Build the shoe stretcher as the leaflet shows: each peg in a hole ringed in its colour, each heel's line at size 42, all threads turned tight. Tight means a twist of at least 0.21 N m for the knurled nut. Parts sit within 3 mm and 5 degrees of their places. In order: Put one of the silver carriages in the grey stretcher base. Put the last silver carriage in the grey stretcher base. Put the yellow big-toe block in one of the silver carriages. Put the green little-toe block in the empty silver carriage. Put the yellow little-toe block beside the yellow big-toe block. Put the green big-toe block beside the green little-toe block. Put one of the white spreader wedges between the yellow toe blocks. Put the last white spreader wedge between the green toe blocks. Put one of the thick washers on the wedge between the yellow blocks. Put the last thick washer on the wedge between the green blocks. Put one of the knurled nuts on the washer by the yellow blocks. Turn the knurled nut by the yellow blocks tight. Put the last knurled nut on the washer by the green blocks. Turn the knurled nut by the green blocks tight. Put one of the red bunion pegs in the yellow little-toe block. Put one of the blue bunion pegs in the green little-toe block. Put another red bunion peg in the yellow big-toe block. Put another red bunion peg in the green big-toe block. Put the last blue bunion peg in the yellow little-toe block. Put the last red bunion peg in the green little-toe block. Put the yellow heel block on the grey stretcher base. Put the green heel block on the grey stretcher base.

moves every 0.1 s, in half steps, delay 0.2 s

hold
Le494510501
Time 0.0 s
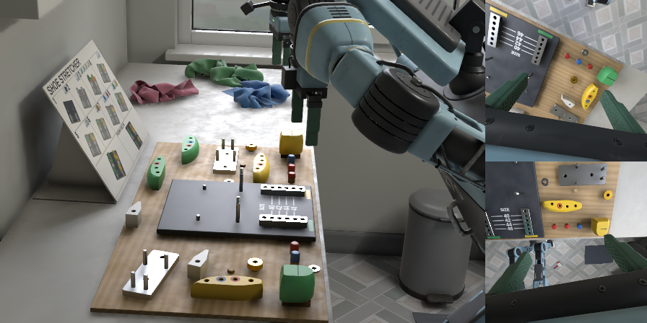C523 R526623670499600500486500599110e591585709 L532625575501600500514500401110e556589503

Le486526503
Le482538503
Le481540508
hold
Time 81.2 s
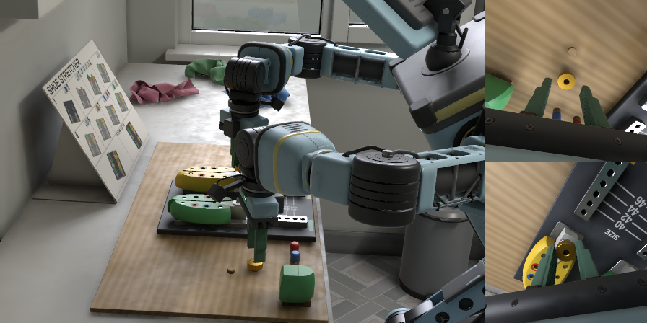C523 R504671637500600500551500414028e543623703 L511680558501600501478499598044e553615493

R500500502500616500500
R500500502500614500500e500494500
R500500502500616500500
R500500502500616500500
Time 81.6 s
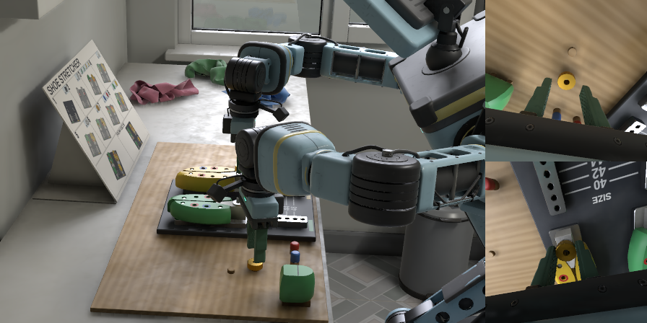C523 R504671637499600500480500402028e543624703 L511681558501600501478499598044e553615493

R500500502500616500500e500496500
R500500502500614500500
R500500502500614500500e500496500
R500500502500614500500
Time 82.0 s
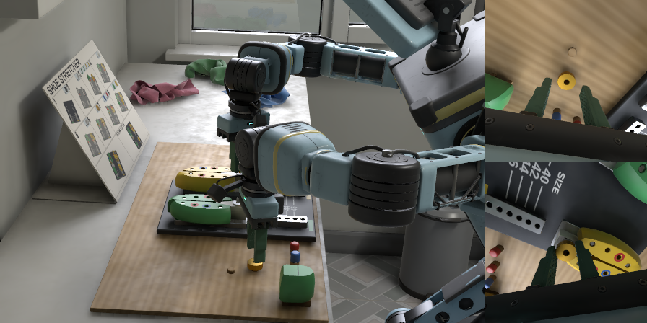C523 R504671637499600500408499461028e543622703 L511681558501600501478499598044e553615493

R500500502500616500500e500490498
R500500502500614500500
R500500502500614500500
R500500502500614500500e500498500
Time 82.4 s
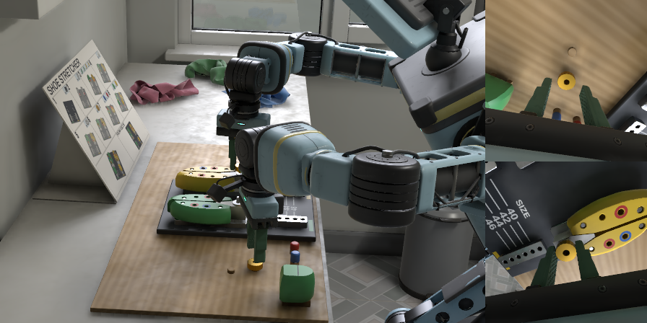C523 R504671637499600500410499544028e543621703 L511680558501600501478499598044e553615493

R500500502500616500500
R500502502500616500500e500496500
R500502502500614500500
R500502502500614500500e503490504
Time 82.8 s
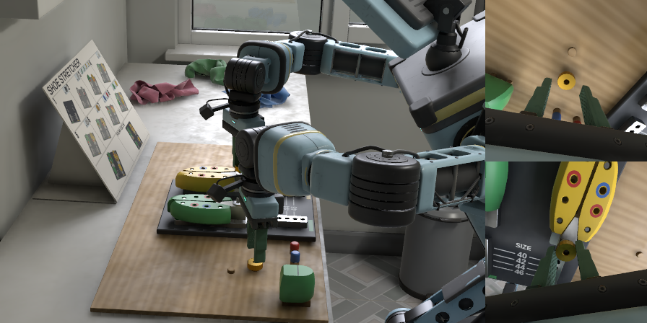C523 R504671637500600501464499593028e543621702 L511681558501600501478499598044e553615493

R500502502500614500500
R500502502500616500500
R500502502500614500500
R500502502500616500500e500494500
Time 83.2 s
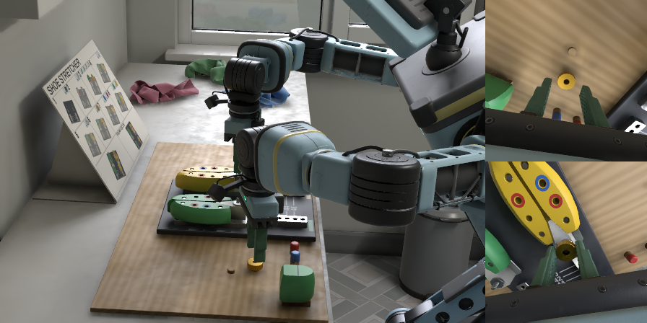C523 R504671637500600500555500583028e543620702 L511680558501600501478499598044e553615493

R500502502500608500500
R500502502500566500500
R500502502500524500500
hold
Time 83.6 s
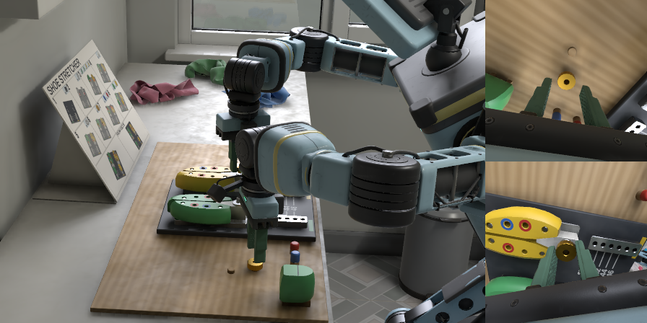C523 R504671637500600500598500519028e544619703 L511681558501600501478499598044e553615493

hold
R500502502500500500510
R500502502500500500508
R500500500
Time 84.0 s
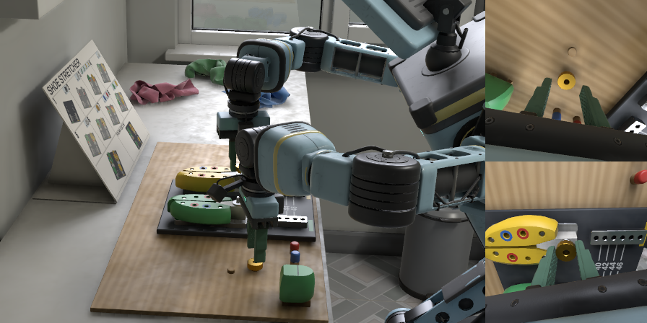C523 R504671637500600500599500515028e544619703 L511680558501600501478499598044e553615493

hold
R500498498500492500500
R500500500500452500500
R500500500500410500500e500502500
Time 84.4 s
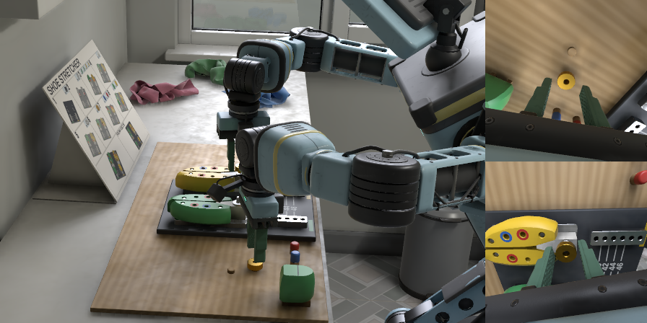C523 R504671637500600500599500515036e544619703 L511680558501600501478499598044e553615493

R500500500500390500500
R500500500500384500500e500502500
R500502500500386500500
R500500500500386500500
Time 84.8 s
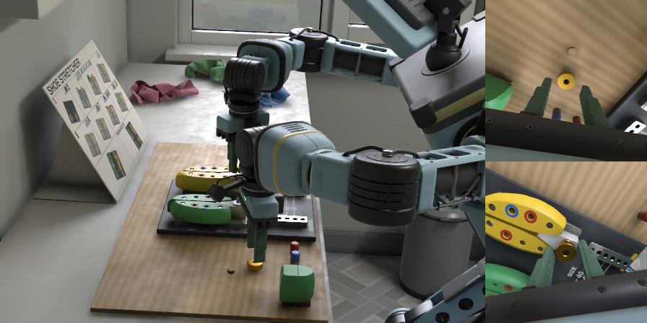C523 R504671637500600500569500572036e543620703 L511680558501600501478499598044e553615493

R500500500500386500500e500500500
R500500500500386500500
R500500500500384500500
R500500500500384500500e500506502
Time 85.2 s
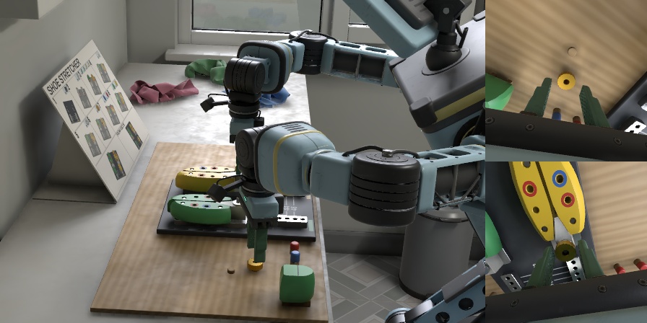C523 R504671637500600500491500600036e543621703 L511680558501600501478499598044e553615493

R500500500500386500500
R500500500500386500500e500500500
R500500500500386500500
R500500500500386500500
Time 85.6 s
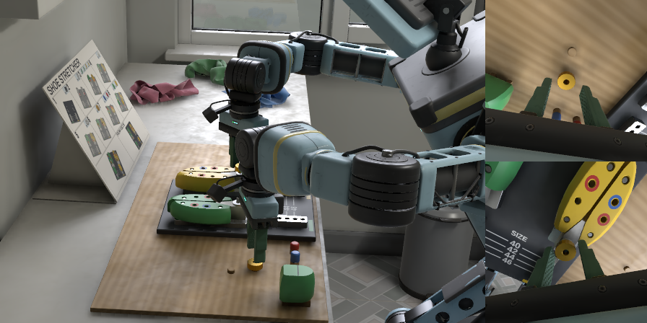C523 R504671637500600500419500558036e543622703 L511681558501600501478499598044e553615493

R500502500500386500500e500502500
R500500500500386500500
R500498500500386500500
R500500500500386500500e500504502
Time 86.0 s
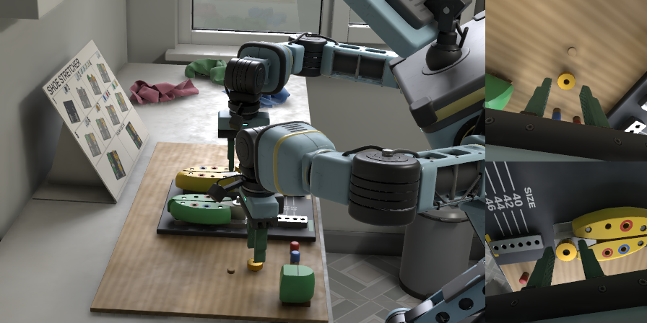C523 R504671637500600500403500477036e543622703 L511680558501600501478499598044e553615493

R500500500500386502500
R500500500500386502500e500498500
R500500500500386500500
R500500500500386500500
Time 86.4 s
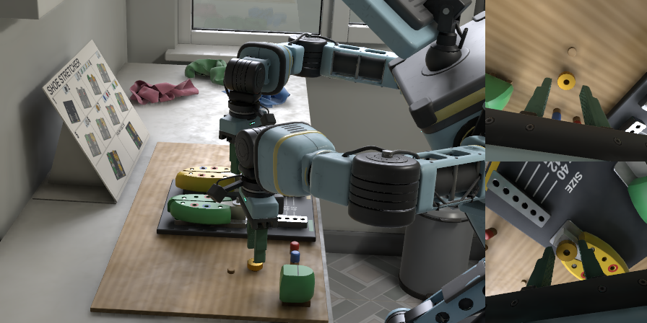C523 R504671637499600500453500412036e543623703 L511681558501600501478499598044e553615493

R500502500500386500500e500504502
R500500500500386500500
R500500500500388500464
R500498500500424500500
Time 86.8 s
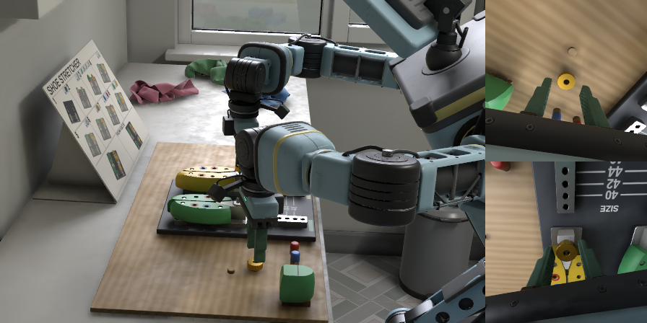C523 R504671637499600500536500407036e543624703 L511681558501600501478499598044e553615493

R500500500500468500500
R500500500500494500500e500490498
R500500500500502500500e500490498
R500500500500538500500
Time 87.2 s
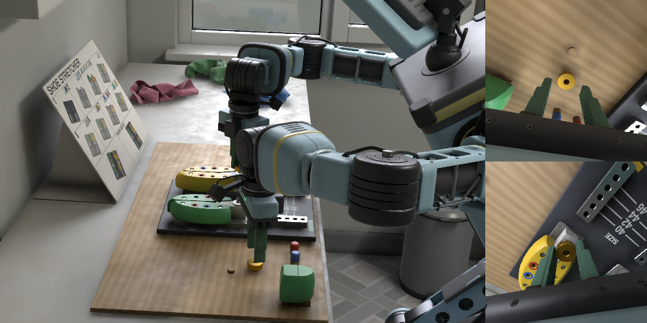C523 R504671637500600500573500431028e543624703 L511680558501600501478499598044e553615493

R500500500500584500500
R498500500500610500500
R498500500500616500500e500494500
R498500500500614500500
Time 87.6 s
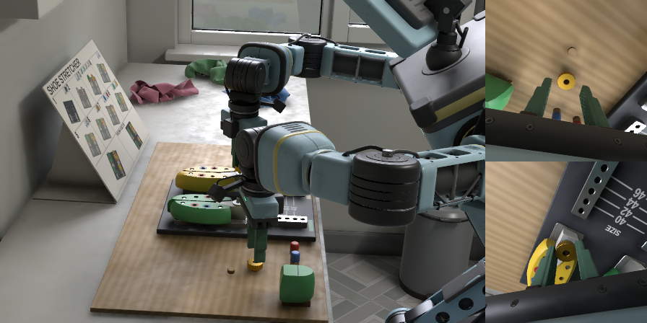C523 R504671637500600500540500408028e543624703 L511681558501600501478499598044e553615493

R498500500500614500500
R498500502500614500500e500498500
R498500502500614500500
R498500502500614500500e500496500
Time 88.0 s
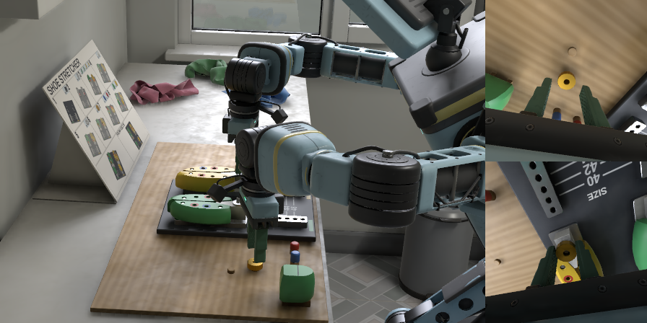C523 R504671637499600500467500406028e543623703 L511680558501600501478499598044e553615493

R498500502500616500500
R498500502500616500500e503492504
R498500502500616500500
R500500502500616500500
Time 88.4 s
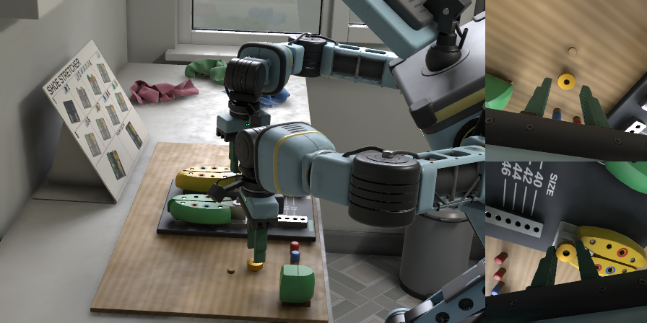C523 R504671637500600500404500472028e543622703 L511681558501600501478499598044e553615493

R500500502500614500500e500494500
R501500504500614500500
R501500504500614500500
R501500504500616500500e500494500
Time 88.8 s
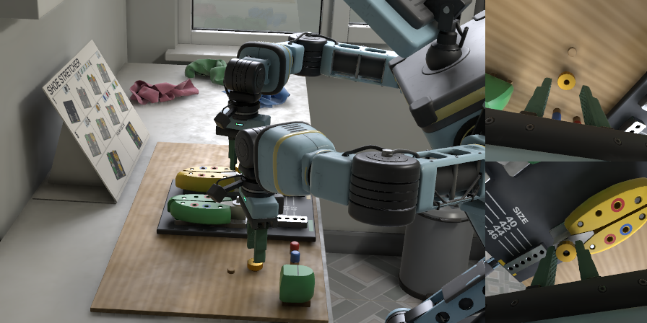C523 R504671637500600500416500555028e543622703 L511681558501600501478499598044e553615493

R500500502500616500500
R502500502500616500500
R502500502500614500500e500494500
R502500502500614500500
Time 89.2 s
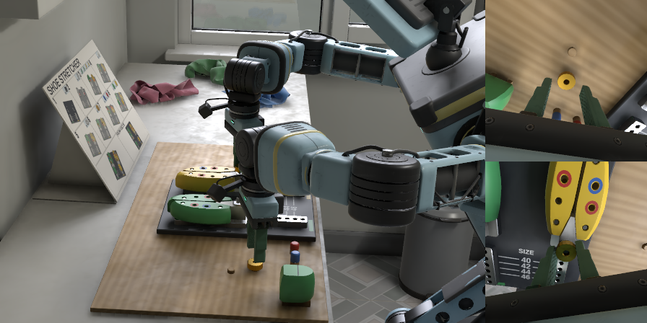C523 R504671637500600500486500599028e543621703 L511680558501600501478499598044e553615493

R502500502500614500500
R502500502500614500500e500492498
R502500502500616500500
R500500502500616500500
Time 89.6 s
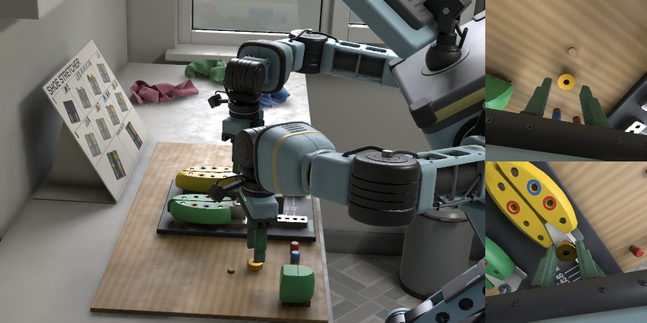C523 R504671637499600500565500576029e543620703 L511680558501600501478499598044e553615493

R500502502500588498500
R500502502500544500500e500492498
hold
hold
